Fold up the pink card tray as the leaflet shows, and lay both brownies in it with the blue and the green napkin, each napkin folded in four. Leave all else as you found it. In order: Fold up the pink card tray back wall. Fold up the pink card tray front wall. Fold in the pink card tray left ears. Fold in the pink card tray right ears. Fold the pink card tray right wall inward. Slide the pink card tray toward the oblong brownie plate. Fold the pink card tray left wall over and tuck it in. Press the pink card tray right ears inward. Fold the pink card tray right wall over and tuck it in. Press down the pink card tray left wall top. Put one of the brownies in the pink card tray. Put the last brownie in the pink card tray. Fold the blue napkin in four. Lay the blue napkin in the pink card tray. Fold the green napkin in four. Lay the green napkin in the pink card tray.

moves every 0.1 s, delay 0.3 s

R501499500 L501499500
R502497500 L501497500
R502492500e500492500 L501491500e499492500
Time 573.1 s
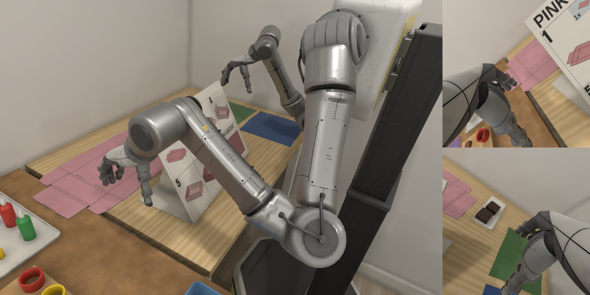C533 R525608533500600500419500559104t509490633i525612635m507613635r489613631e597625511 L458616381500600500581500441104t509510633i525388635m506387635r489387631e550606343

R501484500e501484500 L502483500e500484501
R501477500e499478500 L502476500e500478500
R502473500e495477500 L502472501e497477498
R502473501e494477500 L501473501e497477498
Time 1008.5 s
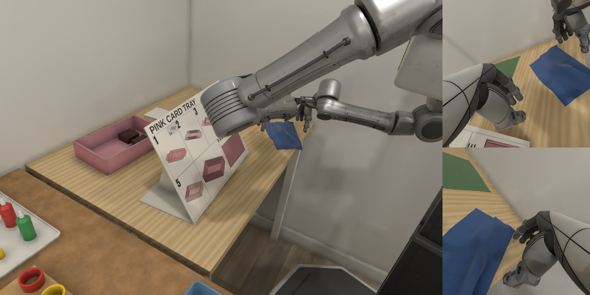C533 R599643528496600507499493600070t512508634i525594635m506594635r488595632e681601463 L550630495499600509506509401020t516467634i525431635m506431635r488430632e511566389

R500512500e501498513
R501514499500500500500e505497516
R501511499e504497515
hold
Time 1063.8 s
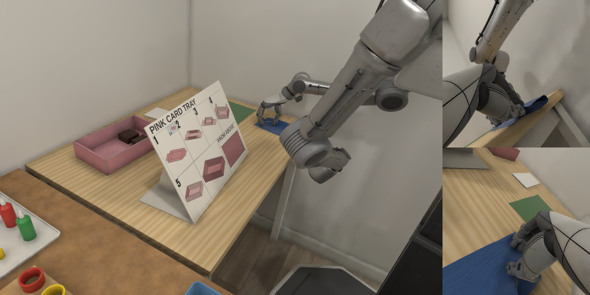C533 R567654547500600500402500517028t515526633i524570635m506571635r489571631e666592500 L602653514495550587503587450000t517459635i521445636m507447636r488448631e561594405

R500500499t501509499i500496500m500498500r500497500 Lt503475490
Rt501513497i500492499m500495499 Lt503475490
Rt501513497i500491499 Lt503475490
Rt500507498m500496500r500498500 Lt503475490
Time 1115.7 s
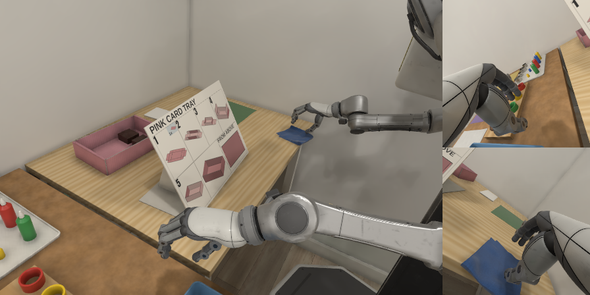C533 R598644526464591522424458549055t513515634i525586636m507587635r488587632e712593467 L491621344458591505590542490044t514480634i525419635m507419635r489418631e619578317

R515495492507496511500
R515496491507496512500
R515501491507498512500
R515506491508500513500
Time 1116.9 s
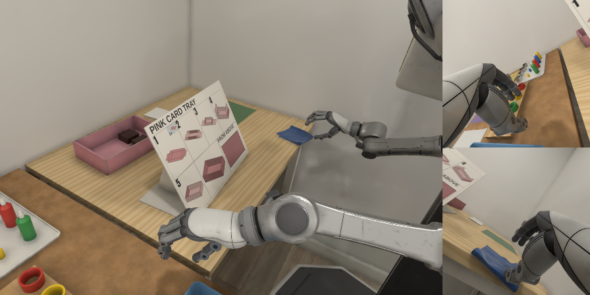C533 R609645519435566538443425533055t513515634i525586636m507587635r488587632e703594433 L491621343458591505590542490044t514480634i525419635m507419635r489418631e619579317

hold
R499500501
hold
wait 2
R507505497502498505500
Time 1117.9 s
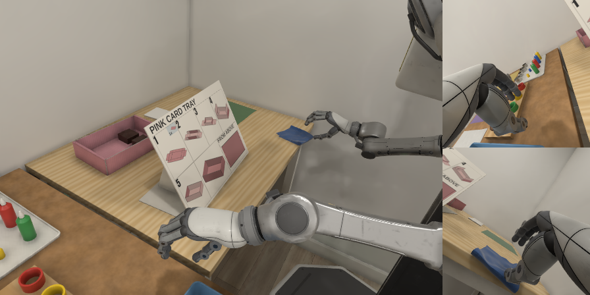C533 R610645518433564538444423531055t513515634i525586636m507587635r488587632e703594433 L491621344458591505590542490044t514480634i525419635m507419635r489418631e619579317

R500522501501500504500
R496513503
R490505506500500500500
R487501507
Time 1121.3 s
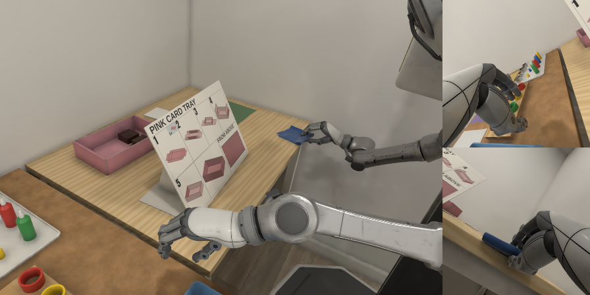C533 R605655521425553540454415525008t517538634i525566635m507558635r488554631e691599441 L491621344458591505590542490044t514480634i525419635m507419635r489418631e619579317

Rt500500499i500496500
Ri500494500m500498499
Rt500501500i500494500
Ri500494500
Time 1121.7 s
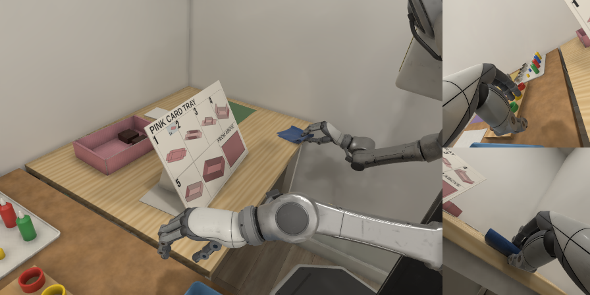C533 R605655521425553540454415525004t517539635i525562636m507555637r488552631e691599441 L491621344458591505590542490044t514480634i525419635m507419635r489418631e619579317

Ri500495499m499497499
Rt501510498i499494498m499494498
Rt502519494i498491496m499492496
Rt503526491i497488495m499491495
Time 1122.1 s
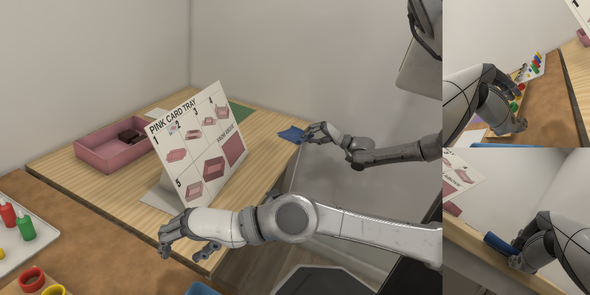C533 R605655521425553540454415525002t516537635i525556636m507554636r488552631e691599441 L491621344458591505590542490044t514480634i525419635m507419635r489418631e619579317

Rt503525491
Rt502519494i497492497m500492496
Rt501513496i498495498m500494497
Rt501511497i499496498
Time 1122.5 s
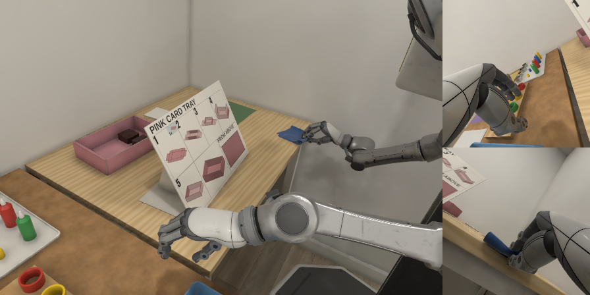C533 R604655521425553540454415525000t516537635i526553635m506554637r488552631e691599441 L491621344458591505590542490044t514480634i525419635m507419635r489418631e619578317

Rt501511497
Rt501512497
Rt502513496i498495498
Rt502515496
R500498500t502516496i498494498m500493497
R501493501t502516495
R501490501t501512496i499495498m500494497
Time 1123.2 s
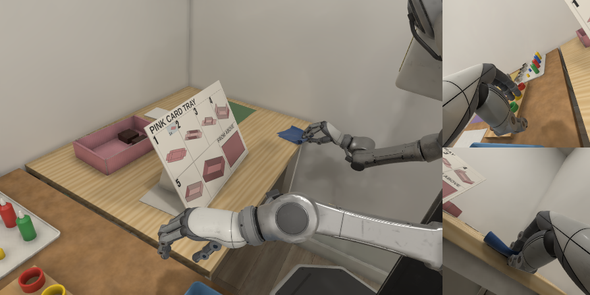C533 R605655521425553540454415525000t516537635i525553635m506554637r488552631e691599441 L491621344458591505590542490044t514480634i525419635m507419635r489418631e619579317

R500488501t501513496
R499486501500500499500t502514496i498494498
R497481502499501498500t502516496i498494498m499493497
R496478502498501497500t502517495
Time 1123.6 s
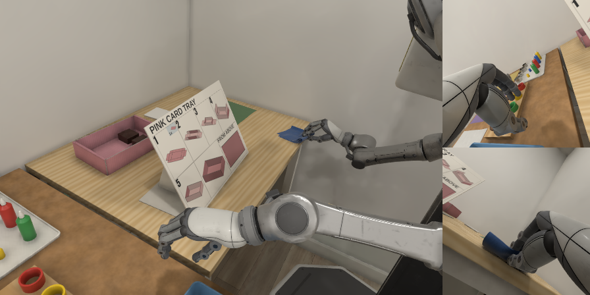C533 R605652521425553540454415526000t516538635i525553635m507554637r488552631e693599440 L491621344458591505590542490044t514480634i525419635m507419635r489418631e619579317

R495477503498501496500t502518494i498492497m499493496
R495477503498501496500t502519494i498491497m499492496
R495478503498501496500t502520493i498490496
R491477505497501496500t502521493m498491496
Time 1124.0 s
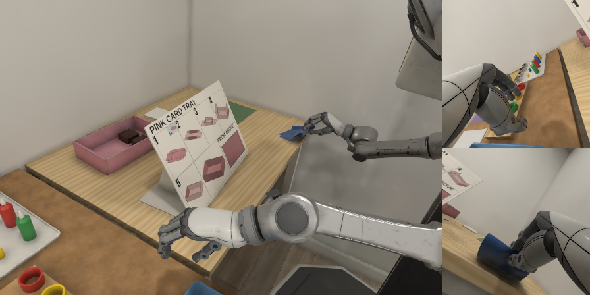C533 R603644522428557540451418528000t516538635i525553635m507554637r488552631e696597437 L491621344458591505590542490044t514480634i525419635m507419635r489418631e619579317

R486474508497501495500t502522492i497489495m498491495
R482472510497501494500t503523491i497488495
R481472510496501494500t503524491m499490495
R481472510496502494500t503525491i496487495
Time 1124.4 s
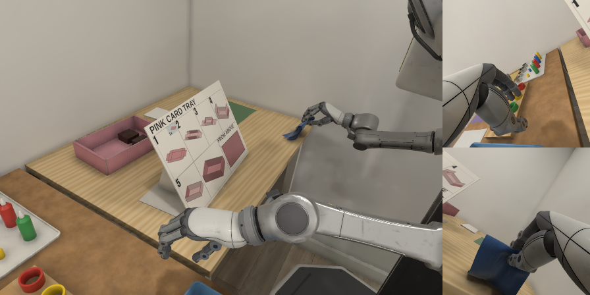C533 R600635524432563538446422532000t516538635i525553636m507555637r488552631e700596437 L491621344458591505590542490044t514480634i525419635m507419635r489418631e619579317

R481473511496502493500t503525491
R485478508497501495500t503525490m499489494
R494489504t503524491
Rt503524491
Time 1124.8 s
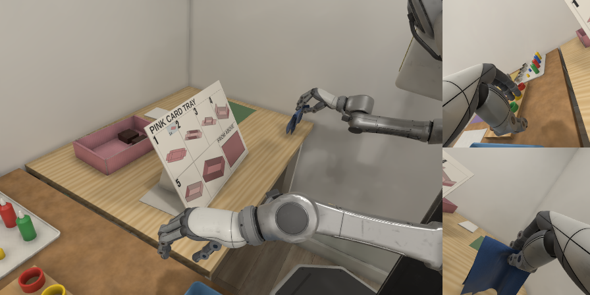C533 R592623528440571536439430537000t517539635i525553635m506555637r488552631e704596447 L491621344458591505590542490044t514480634i525419635m507419635r489418631e619579317

Rt503524491
Rt503524491
Rt503524491
Rt503524491
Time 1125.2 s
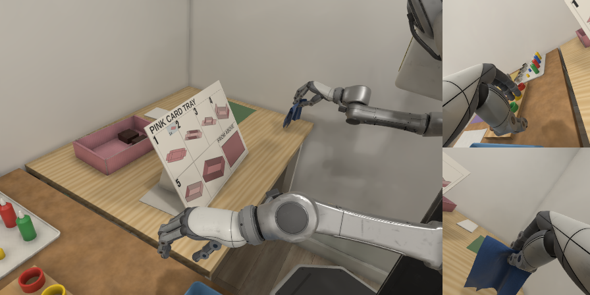C533 R590619530442574535437433539000t517539635i525554635m506554637r488552631e706596456 L491621344458591505590542490044t514480634i525419635m507419635r489418631e619579317

R501500501500500499500t503524491
Rt503524491
Rt503524491
Rt503524491
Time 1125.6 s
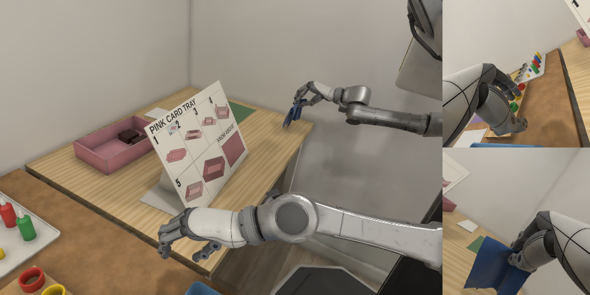C533 R590619529442574535437433539000t517539635i525554635m506554637r488552631e706596456 L491621344458591505590542490044t514480634i525419635m507419635r489418631e619579317

Rt503524491
Rt503524491
Rt503524491
Rt503524491
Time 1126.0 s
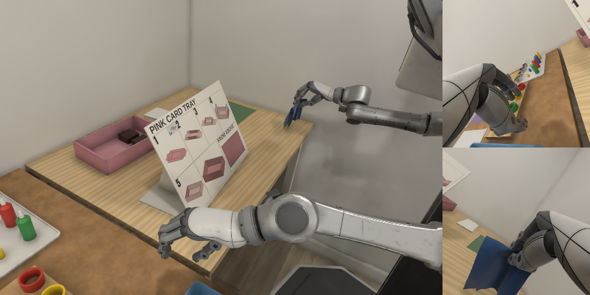C533 R590619530443574535437433539000t517539635i525554635m506554637r488552631e707596457 L491621344458591505590542490044t514480634i525419635m507419635r489418631e619579317

Rt503524491
Rt503524491
Rt503524491
Rt503524491 B502501500
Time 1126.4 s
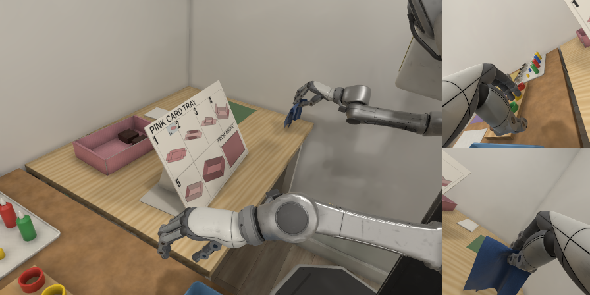C533 R590619530443574535437433539000t517539635i525554635m506554637r488552631e707596457 L491621344458591505590542490044t514480634i525419635m507419635r489418631e619579317

Rt503524491 B509502503
Rt503524491 B518504507
Rt503524491 B529506511
Rt503524491 B538508514
Rt503524491 B546510517
Rt503524491 B553512520
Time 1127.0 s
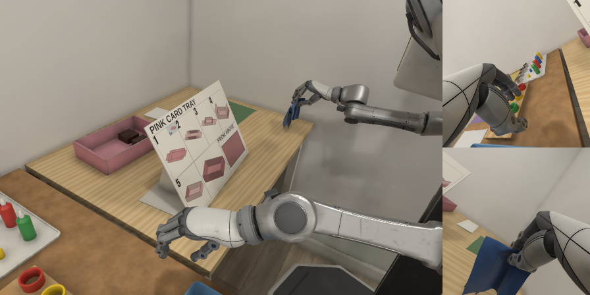C533 R587619530442574535437433538000t517539635i525554635m506554637r488552631e703596459 L489620344458590505590543491044t514480634i525419635m507419635r489418631e616579319

Rt503524491 B559513522
Rt503524491 B563514524
Rt503524491 B567515525
Rt503524491 B569516526
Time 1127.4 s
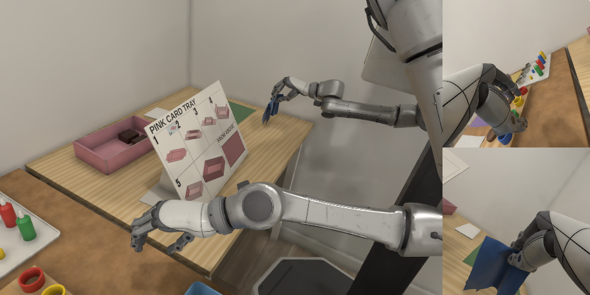C533 R564619539441574532435433535000t517539635i525554635m506554637r488552631e684596473 L476620347458591502590542495044t514480634i525419635m507419635r489418631e604579328

Rt503524491 B569516526
Rt503524491 B567515526
Rt503524491 B565514525
Rt503524491 B561514523
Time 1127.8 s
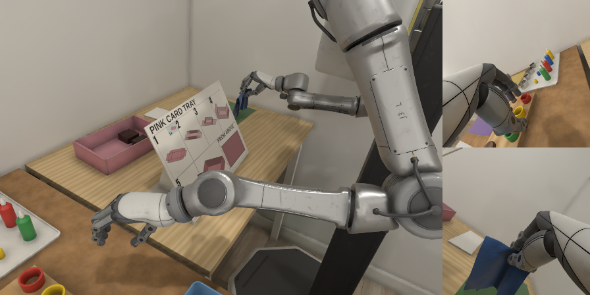C533 R530619548439574527432433530000t517539635i525554635m506554637r488552631e655596491 L456620351458591499591542502044t514480634i525419635m507419635r489418631e586578341

Rt503524491 B556513520
Rt503524491 B549511518
Rt503524491 B540509515
Rt503524491 B531507512
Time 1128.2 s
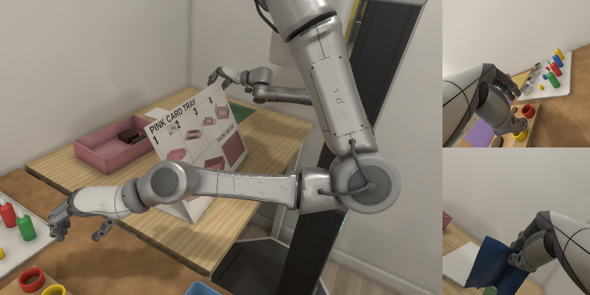C533 R496620555437574523430433525000t517540635i525554635m506554637r488552631e625596507 L436621352458591496590542508044t514480634i525419635m507419635r489418631e567579352

Rt503524491 B522504509
Rt503524491 B513502505
R502499500t503524491
Rt503524491
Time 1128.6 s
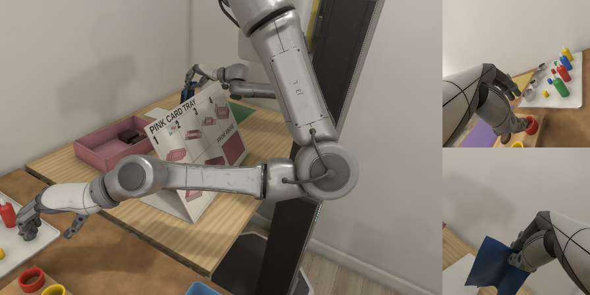C533 R473620557436575520429433522000t517540635i525554635m506554637r488552631e605596515 L423621353458591494590542512044t514480634i525419635m507419635r489418631e554578358

Rt503524491
Rt503524491
Rt503524491
Rt503524491
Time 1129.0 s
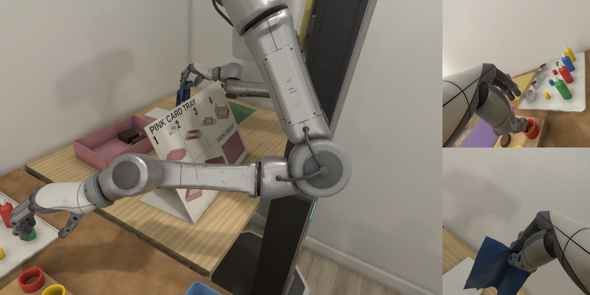C533 R469620558436574519429433521000t517540635i525554635m506554637r488552631e602596517 L421621353458591494590542513044t514480634i525419635m507419635r489418631e552578360

Rt503524491
Rt503524491
Rt503524491
Rt503524491
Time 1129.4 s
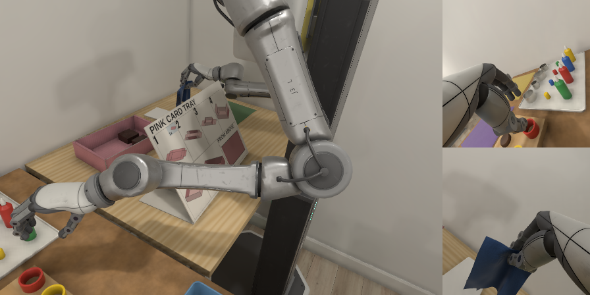C533 R470619558436574519429433521000t517540635i525554635m506554637r488552631e601596517 L422621353458591494590542513044t514480634i525419635m507419635r489418631e552579360

Rt503524491
Rt503524491
Rt503524491
R495498496500498501500t503524491
R481492485500492503500t503524491
R469488475501487505500t503524491
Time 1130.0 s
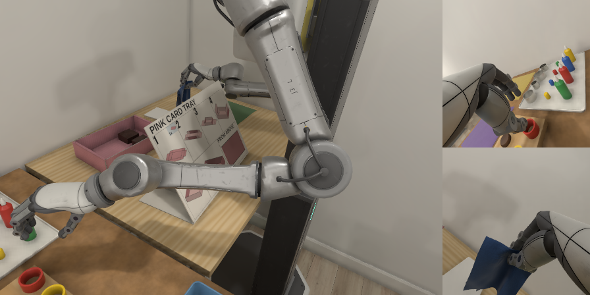C533 R470619558436574519429433521000t517540635i525554635m506554637r488552631e601596517 L422621353458591494590542513044t514480634i525419635m507419635r489418631e552579360

R464486472501485506500t503524491
R464486472500484507500t503524491
R464485472500484507500t503524491
R468486472500484505500t503524491
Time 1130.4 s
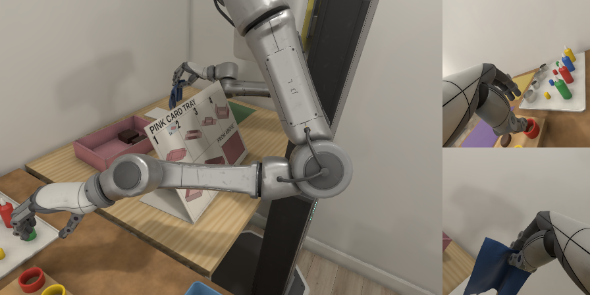C533 R460616550430571512430429512000t517540635i525554635m506554637r488552631e598597522 L422621353458591494590542513044t514480634i525419635m507419635r489418631e552579360

R476489474501485501500t503524491
R484492476501486498500t503524491
R488493477501486497500t503524491
R488493477501486497500t503524491
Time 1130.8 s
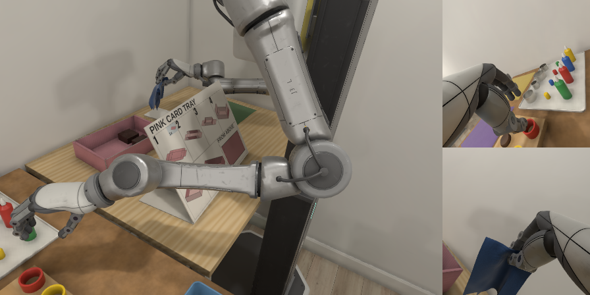C533 R446610538424565496435424496000t517540635i525554635m506554637r488552631e587597534 L421621353458591494590542513044t514480634i525419635m507419635r489418631e552579360

R488492477501486497500t503524491
R488492477501486496500t503524491
R488493477501485496500t503524491
R487493477501486496500t503524491
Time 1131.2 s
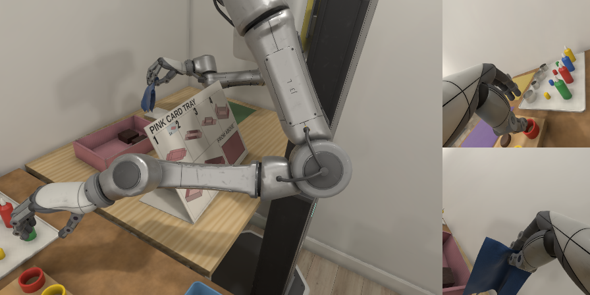C533 R440608527429568483434427482000t517540635i525554635m506554637r488552631e578592552 L422621353458591494590542513044t514480634i525419635m507419635r489418631e552579360

R487492476500486497500t503524491
R488492476501486497500t503524491
R488492476501486496500t503524491
R487493475501486496500t503524491
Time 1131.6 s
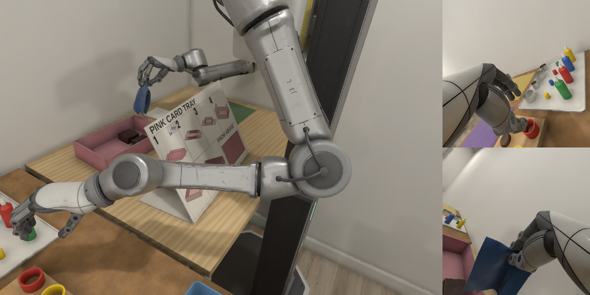C533 R434605517437572471435431468000t517540635i525554635m506554637r488552631e564583568 L421621353458591494590542513044t514480634i525419635m507419635r489418631e552579360

R485497469502485497500t503524491
R484500464503485497500t503524491
R483500462504485497500t503524491
R483500462504485497500t503524491
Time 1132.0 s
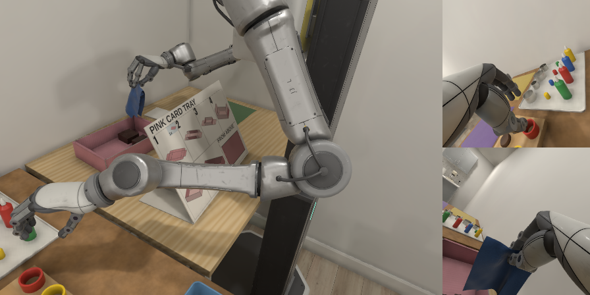C533 R429603506448576460440435454000t517540635i525554635m506554637r488552631e547572577 L421621353458591494590542513044t514480634i525419635m507419635r489418631e552579360

R483500462504485497500t503524491
R483500462503485497500t503524491
R483500462503485498500t503524491e449478476
R483500462504485498500t503524491e451480470
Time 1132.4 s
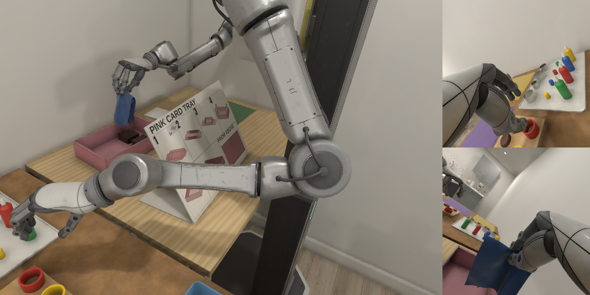C533 R422604490461580454449440438000t517540635i525554635m506554637r488552631e525562577 L421621353458591494590542513044t514480634i525419635m507419635r489418631e552578360

R483500461504485497500t503524491m500491495e452479465
R486500468503488497500t503524491e461481468
R493499482502494499500t503524491
Rt503524491
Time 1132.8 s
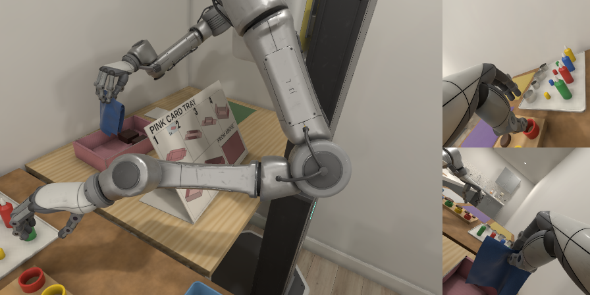C533 R414605473474583451462445426000t517540635i525554635m506554637r488552631e503552568 L421621353458591494590542513044t514480634i525419635m507419635r489418631e552578360

Rt503524491
Rt503524491
Rt503524491
Rt503524491
